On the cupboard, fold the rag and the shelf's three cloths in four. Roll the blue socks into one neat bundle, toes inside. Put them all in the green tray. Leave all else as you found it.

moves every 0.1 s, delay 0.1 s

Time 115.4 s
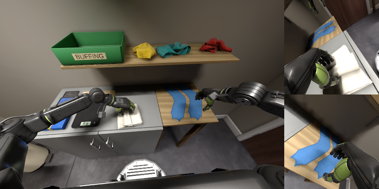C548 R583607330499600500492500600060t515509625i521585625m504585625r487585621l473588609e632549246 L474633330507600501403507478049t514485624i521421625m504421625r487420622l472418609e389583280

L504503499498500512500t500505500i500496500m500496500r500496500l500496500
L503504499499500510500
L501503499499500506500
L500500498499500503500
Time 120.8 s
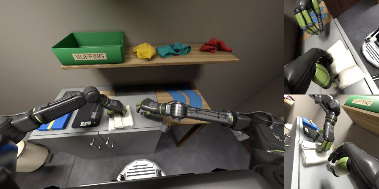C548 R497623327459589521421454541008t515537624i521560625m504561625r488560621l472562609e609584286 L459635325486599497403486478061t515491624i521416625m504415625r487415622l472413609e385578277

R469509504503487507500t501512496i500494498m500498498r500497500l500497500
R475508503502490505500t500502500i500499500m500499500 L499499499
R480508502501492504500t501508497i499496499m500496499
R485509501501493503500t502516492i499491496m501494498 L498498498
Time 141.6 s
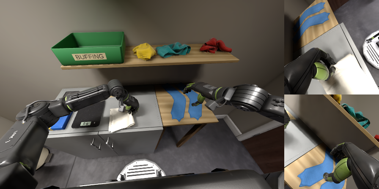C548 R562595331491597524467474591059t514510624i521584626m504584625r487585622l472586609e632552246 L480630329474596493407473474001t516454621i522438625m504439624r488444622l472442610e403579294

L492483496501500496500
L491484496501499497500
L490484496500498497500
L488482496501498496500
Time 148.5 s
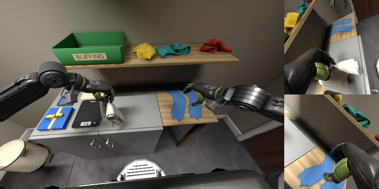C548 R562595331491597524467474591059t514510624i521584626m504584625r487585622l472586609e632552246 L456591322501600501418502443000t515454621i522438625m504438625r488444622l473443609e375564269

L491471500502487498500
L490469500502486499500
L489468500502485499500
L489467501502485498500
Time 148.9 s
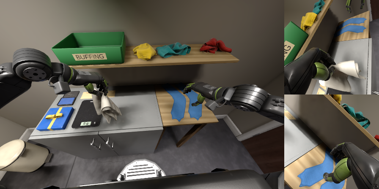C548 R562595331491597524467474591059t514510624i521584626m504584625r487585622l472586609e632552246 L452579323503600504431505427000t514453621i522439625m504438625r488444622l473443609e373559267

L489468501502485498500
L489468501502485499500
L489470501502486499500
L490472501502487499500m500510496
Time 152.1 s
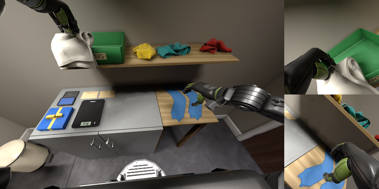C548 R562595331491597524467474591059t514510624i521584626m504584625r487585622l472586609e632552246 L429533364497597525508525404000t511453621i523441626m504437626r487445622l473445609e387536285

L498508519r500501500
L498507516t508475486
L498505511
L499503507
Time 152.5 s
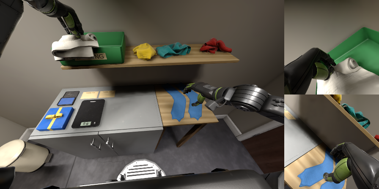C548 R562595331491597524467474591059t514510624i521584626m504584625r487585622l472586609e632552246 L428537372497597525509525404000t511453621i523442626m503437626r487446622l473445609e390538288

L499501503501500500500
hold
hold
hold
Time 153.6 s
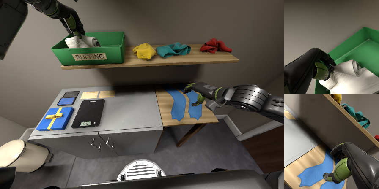C548 R562595331491597524467474591059t514510624i521584626m504584625r487585622l472586609e632552246 L428537374497597526508526404000t511453621i523442626m503437626r487446622l473445609e391539289

L500503504
L499505507
L499506509
L500507511
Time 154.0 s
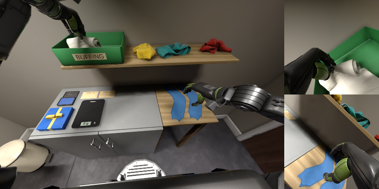C548 R562595331491597524467474591059t514510624i521584626m504584625r487585622l472586609e632552246 L428539376497597526509526404000t511453621i523442626m503437626r487446622l473445609e392539290

L500508512
L499508512
L499508513
L499508513e506501505
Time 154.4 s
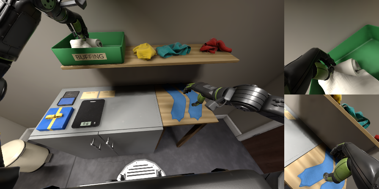C548 R562595331491597524467474591059t514510624i521584626m504584625r487585622l472586609e632552246 L428543382497597525508526404000t511453621i523442626m503437626r487446622l473445609e394541292

L499508512e505500504
L499507511501501500500
L499506509
L499505507
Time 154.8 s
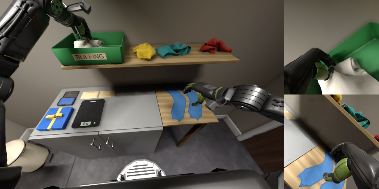C548 R562595331491597524467474591059t514510624i521584626m504584625r487585622l472586609e632552246 L427547388497597526508526404000t511453621i523442626m503437626r487446622l473445609e396541294

L499503505
L500502503
hold
L499499499
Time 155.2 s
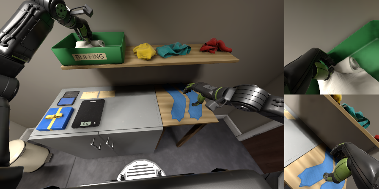C548 R562595331491597524467474591059t514510624i521584626m504584625r487585622l472586609e632552246 L427549391498597526508526404000t511453621i523442626m503437626r487446622l473445609e398542295

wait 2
L499500500
L499502501
L499504502499500499500
L499505503
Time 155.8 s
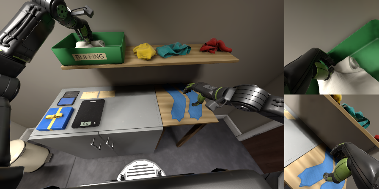C548 R563595331491597524467474591059t514510624i521584626m504584625r487585622l472586609e632552246 L427550392498597526508526404000t511453621i523442626m503437626r487446622l473445609e398543296

L499505503499500500500
L499503502499500500500
L499501500t507482492i497515494m501511496r500500499l500499500
Lt505499500i498505498m501506498r500496500l500495500
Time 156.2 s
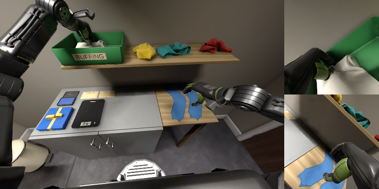C548 R562595331491597524467474591059t514510624i521584626m504584625r487585622l472586609e632552246 L427552393498597524508524403000t511453621i523442626m503438626r487446622l473445609e399543296

L499499498t504511503i499499500m501503499r500494500l500494500
Lt505515503i500496500m500500499r500492500l500492500
L500498497t504515502i500495500m500498499
L500498496t502511501i500496500m500497500r500496500l500495500
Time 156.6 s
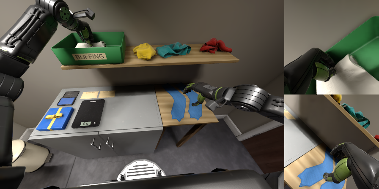C548 R562595331491597524467474591059t514510624i521584626m504584625r487585622l472586609e632552246 L427552393498597524508524403009t514463624i521440626m504439626r487440622l473438609e399543296

Lt501508500i500496500m500496500r500496500l500496500
L499499497t500508500i500495500m500495500r500495500l500495500
L499499496r500496500l500496500
L499498496t499505500m500497500
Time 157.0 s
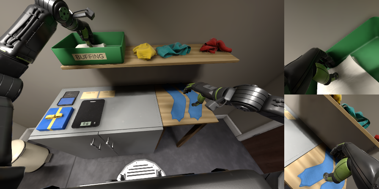C548 R562595331491597524467474591059t514510624i521584626m504584625r487585622l472586609e632552246 L427552392498597524508524403026t516475625i521434626m504434625r487434622l473432610e399543296

L500496496m500499500r500499500
L500493495t500501500
L501489494
L502485493t500499500i500498500m500498500r500498500l500498500
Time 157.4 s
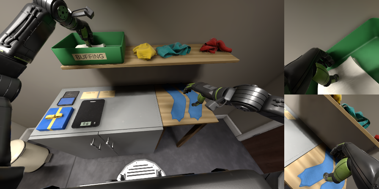C548 R562595331491597524467474591059t514510624i521584626m504584625r487585622l472586609e632552246 L428550391498597524508524403032t515479624i521432626m504432625r487431622l473430610e398543296

L503482492t500498500
L502481492
L502481492
L501481493
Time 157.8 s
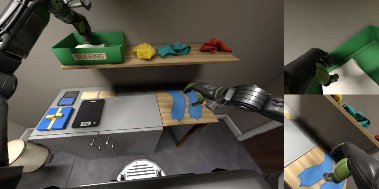C548 R562595331491597524467474591059t514510624i521584626m504584625r487585622l472586609e632552246 L429543388498597524508524403032t516477624i521430626m504430625r487430622l473428610e399540295

L501483493
L501485494t499501500i500498500m500498500r500498500l500498500
L501488495
L501493497
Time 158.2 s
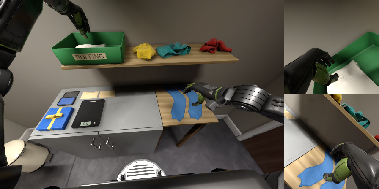C548 R562595331491597524467474591059t514510624i521584626m504584625r487585622l472586609e632552246 L430536386498597524508524403033t515477624i521429626m504429625r487429622l473427610e400536295

L500496498t500501500
hold
hold
hold
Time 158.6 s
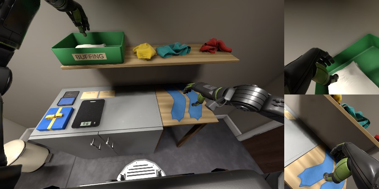C548 R562595331491597524467474591059t514510624i521584626m504584625r487585622l472586609e632552246 L430535385498597524508524403035t515478624i521428626m504428625r487428622l473426610e400535296

L501498495
L503496491500501500500
L506492487e496495495
L510490482500502500500
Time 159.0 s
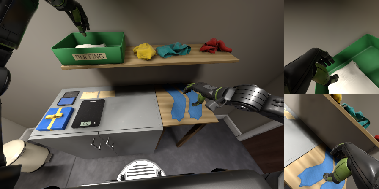C548 R562595331491597524467474591059t514510624i521584626m504584625r487585622l472586609e632552246 L431534383499597524507524403035t515478624i521428626m504428625r487428622l473426610e400535295

L512488477500503500500
L514486474500504500500
L515486473500504500500
L515486472500504500500
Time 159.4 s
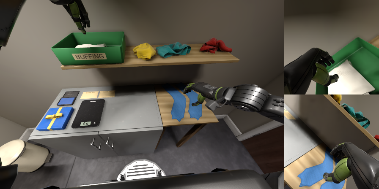C548 R562595331491597524467474591059t514510624i521584626m504584625r487585622l472586609e632552246 L436529375499597525503525403035t515478624i521428626m504428625r487428622l473426609e397532293

L515486472499503500500
L514486473499503500500
L513487477500503500500
L510489480500503500500t500502500i500498500m500498500r500497500l500497500
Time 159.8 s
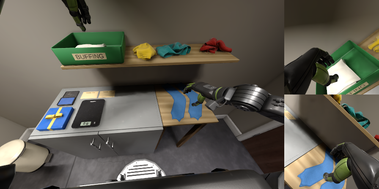C548 R562595331491597524467474591059t514510624i521584626m504584625r487585622l472586609e632552246 L443523363500597524498524403035t515478624i521428626m504428625r487428622l473426609e397530291

L507492485
L504495490500501500500t500502500r500498500
hold
L500499498
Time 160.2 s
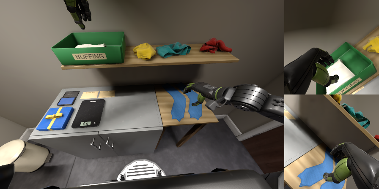C548 R562595331491597524467474591059t514510624i521584626m504584625r487585622l472586609e632552246 L447520357501597525495525403039t515480624i521426626m504426625r487425622l473423610e397528291

hold
hold
L503499499500501499500
L509500500500502499500
L517502502501503500500e507496504
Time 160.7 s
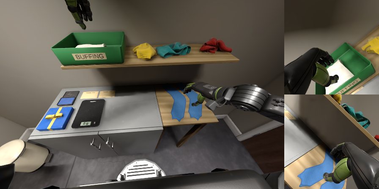C548 R562595331491597524467474591059t514510624i521584626m504584625r487585622l472586609e632552246 L448520357501597525494525403039t515480624i521426626m504426626r487425622l473423610e397528291

L524503504501503500500t500502500i500498500m500498500r500498500l500498500
L531503505501504500500
L536504506502505500500m500498500
L539506507502505499500
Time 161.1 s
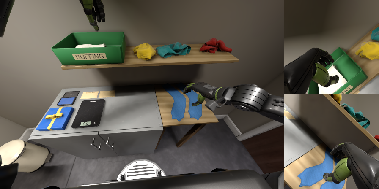C548 R563595331491597524467474591059t514510624i521584626m504584625r487585622l472586609e632552246 L461521359503597526488526404043t515482624i521424626m504424626r487423622l472422610e402527294

L541507508502505499500
L541507508502505500500
L540507508502505499500
L538508507502505499500
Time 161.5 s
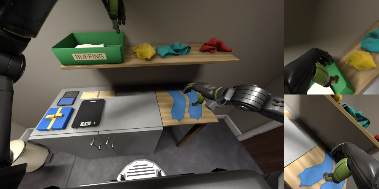C548 R562595331491597524467474591059t514510624i521584626m504584625r487585622l472586609e632552246 L479525363506596528481528406043t515482624i521424626m504424626r487423622l472421610e413527300

L535508508502505500500t500504500i500497500m500497500r500497500l500497500
L529508507501504500500e520500506
L524508507501503499500
L519508507501502499500
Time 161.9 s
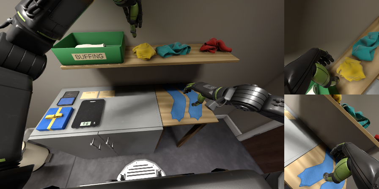C548 R562595331491597524467474591059t514510624i521584626m504584625r487585622l472586609e632552246 L494529367508596529475530408049t514485624i521421626m504421626r487421622l472419610e423528304

L515510507501502500500
L513512507
L513514508500501500500
L511514508500501500500
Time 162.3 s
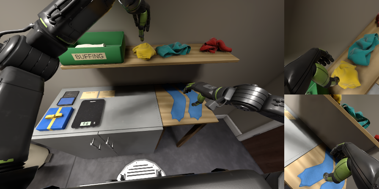C548 R562595331491597524467474591059t514510624i521584626m504584625r487585622l472586609e632552246 L502534371509595529473530409050t514486624i521421626m504421626r487420622l472419610e429530306

L510514507501502499500
L506513505
L503513503
L501513501500500500500
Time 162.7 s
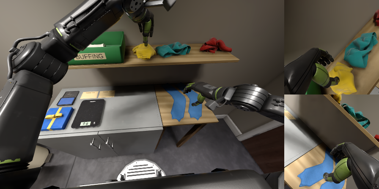C548 R562595331491597524467474591059t514510624i521584626m504584625r487585622l472586609e632552246 L506540375510595529472531409050t514486624i521421626m504421626r487420622l472419610e431534308

L500513500
L500512500
L499510500
L499508499
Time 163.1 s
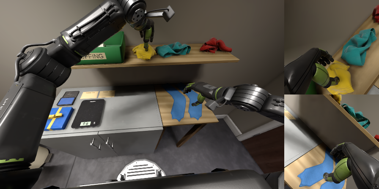C548 R562595331491597524467474591059t514510624i521584626m504584625r487585622l472586609e632552246 L507546375510595529471530409050t514486624i521421626m504421626r487420622l472419610e431537308

L499505499
L498502499
hold
hold
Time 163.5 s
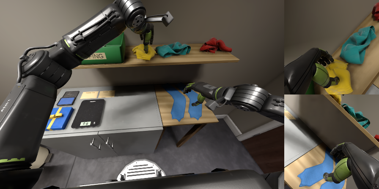C548 R562595331491597524467474591059t514510624i521584626m504584625r487585622l472586609e632552246 L506549375510595529472531409050t514486624i521421626m504421626r487420622l472419610e431539309

hold
Lt501495500i500502500m500501500r500506500l500506500
Lt501489499i499505499m500503499
Lt501484498i499508499m500505499r500506500
Lt501489498m500505499r500504500l500503500
Lt501491498i500506499m500505499r500504500l500504500
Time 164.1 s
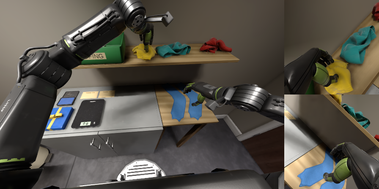C548 R562595331491597524467474591059t514510624i521584626m504584625r487585622l472586609e632552246 L506549375510595529472530409036t515476624i521426625m504424625r487426622l472424610e431539309

Lt500497500i500504500m500504500r500504500l500505500
Lt500498500i500503500m500503500r500504500l500504500
Lt499501501r500504500l500503500
Lt500495499i500504499m500504500r500504500l500503500
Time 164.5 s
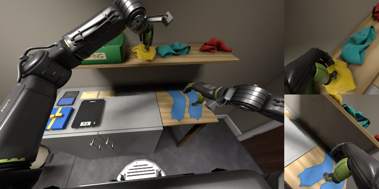C548 R562595331491597524467474591059t514510624i521584626m504584625r487585622l472586609e632552246 L506549375510595529472530409023t516468622i520432625m504429624r487431622l472429610e431539309

Lt500496499i500503500l500503500
Lt501490497i500506499m500505499r500502500l500503500
L499500499t501489497i500507499m500505499r500502500l500503500
Lt502484494i500510497m500506499r500503500l500503500
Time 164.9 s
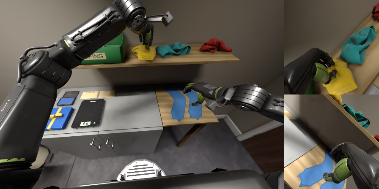C548 R562595331491597524467474591059t514510624i521584626m504584625r487585622l472586609e632552246 L506549375510595529472530409013t516463621i520437624m504433624r487435622l472433610e431539309

Lt501488496i500508498m500505499r500503500l500503500
Lt500492497i500506498m500505499r500503500l500503500
L499499498t500493498i500507499r500503500l500503500
Lt501491496i500509497m501504499r500503500l500503500
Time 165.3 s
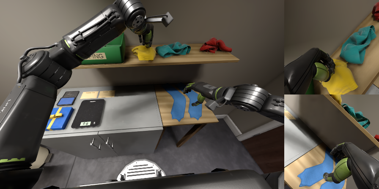C548 R562595331491597524467474591059t514510624i521584626m504584625r487585622l472586609e632552246 L506549376510595529472530409000t517452618i521443623m504440623r487439622l472437610e431539309

Lt502489495i499511496m501504499r500504500l501503500
Lt502488494i499511496m500504500l501503500
L499499499t503486493i499513495m500504500r500502500
Lt503486493i499514495m500504499r500502500l500502500
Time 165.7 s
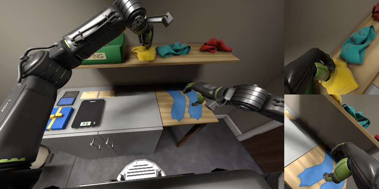C548 R562595331491597524467474591059t514510624i521584626m504584625r487585622l472586609e632552246 L506549375510595529472530409000t516449618i521443624m504445623r487443622l473441610e431539309

Lt500512506i500497501m500496502
Lt501502502i500504499m500499501
Lt500511505i501498501m500497502
Lt500499500i500503499m500501500r500501500l500501500
Lt501491497i500506498m500503499
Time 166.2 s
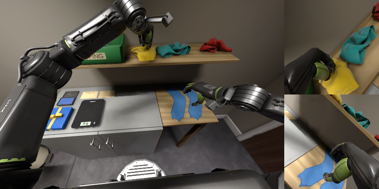C548 R562595331491597524467474591059t514510624i521584626m504584625r487585622l472586609e632552246 L506549375510595529472530409000t515455622i521443625m504443624r487445622l473443610e431539309

L499500499t501491496m500503499
L499502499t501496498i500503499m500501500r500501500l500501500
L499503499t500510503i500499501m500498501r500497500l500497500
L498502499
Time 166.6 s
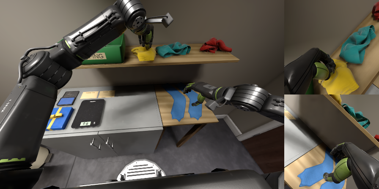C548 R562595331491597524467474591059t514510624i521584626m504584625r487585622l472586609e632552246 L507550375510595529471530409000t515453621i521444624m504445624r487446622l473444610e431540309

hold
L499499498
hold
L499499499
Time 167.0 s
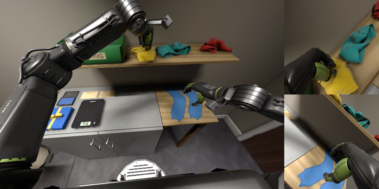C548 R562595331491597524467474591059t514510624i521584626m504584625r487585622l472586609e632552246 L506551375510595529472530409005t515463624i521443625m504443625r487443622l473441610e430540309

L499499498
L499499496
L499498493
L499498491
L499499489
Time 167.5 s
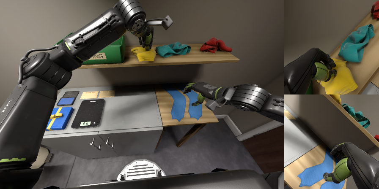C548 R562595331491597524467474591059t514510624i521584626m504584625r487585622l472586609e632552246 L507551374510595529471531409005t515463624i521443625m504443625r487443622l473441610e430540309

L500499487
L500499487
L500499487
L500499488
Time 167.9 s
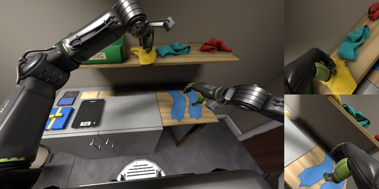C548 R562595331491597524467474591059t514510624i521584626m504584625r487585622l472586609e632552246 L507551369510595529472531409005t515463624i521443625m504443625r487443622l473441610e428541308

L500499489
L499499491
L499499494
hold
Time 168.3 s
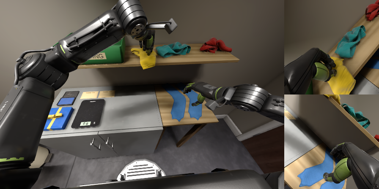C548 R562595331491597524467474591059t514510624i521584626m504584625r487585622l472586609e632552246 L507551365510595529472531409005t515463624i521443625m504443625r487443622l473441610e427541308

L499499498
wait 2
R494500500501501500500
R488500502502501500500
R479501504503502501500
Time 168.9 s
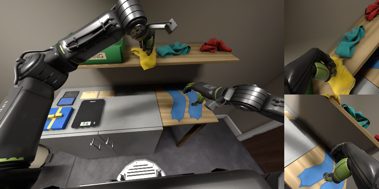C548 R562595331491597525467474591059t514510624i521584626m504584625r487585622l472586609e632552247 L507551365510595529472530409005t515463624i521443625m504443625r487443622l473441610e427541308

R471503507504503501500t501502500r500498500l500498500
R465504509506504501500t501506500i500498500m500498500
R461504509507505502500t500502500r500498500
R458504509508505502500t500505500i500497500
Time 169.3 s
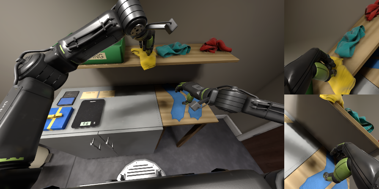C548 R550596335491595531472467590057t515512624i521584626m504584625r487583622l472585609e629554262 L507551365510595529472530409005t515463624i521443625m504443625r487443622l473441610e427541308

R457504509509505502500t500498500i500499500
R459504509509505502500t500498500e468518551
R462503508510504502500t500499500r500497500l500498500
R468502505510503502500t500506500i500497500m500498500
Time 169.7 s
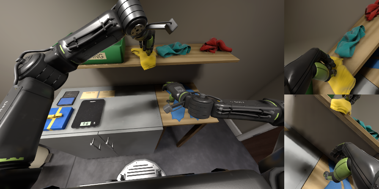C548 R532599340491589544480455587054t515513624i521582626m504582625r487583622l472584609e617562285 L507551365510595529472530409005t515463624i521443625m504443625r487443622l473441610e427541308

R474502501510502503500t500502500m500497500
R480498499511501503500t500506500i500496500
R483495497511500503500t500498500i500499500
R485491497513500503500i500501500e486510509
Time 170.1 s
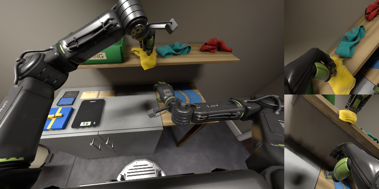C548 R520599342489581558485441580048t515516624i521579626m504580626r487580622l472582609e606571295 L507551364510595529472530409005t515463624i521443625m504443625r487443622l473441610e428541308

R486487497515500503500
R487483497516500503500
R488481497517500503500
R488479497518500503500
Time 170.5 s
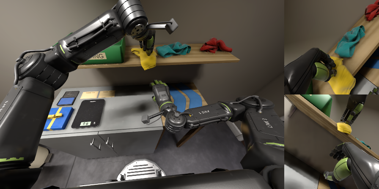C548 R514593342486566574488425565050t515514624i521579626m504579626r487580622l472582609e600576299 L507551364510595529471530409005t515463624i521443625m504443625r487443622l473441610e428541308

R489478497518500503500e487505507
R490477498518500503500e488502507
R491477498517500503500e489502506
R491478498515500503500e490502505
